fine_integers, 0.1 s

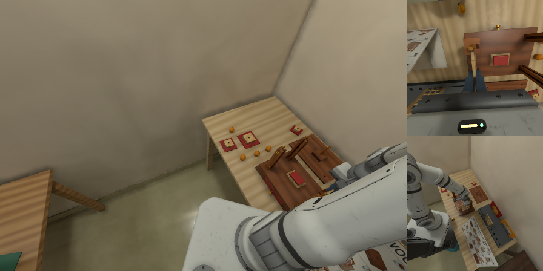R 297 -243 222, 0 1 -100, 78 63 0, 5. Base. Camera -6 169 819, 57 15 -81, 26 -97 0
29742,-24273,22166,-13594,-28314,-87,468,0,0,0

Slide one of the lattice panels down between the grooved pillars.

29751,-24289,22155,-13591,-28304,-84,3368,12,0,-1
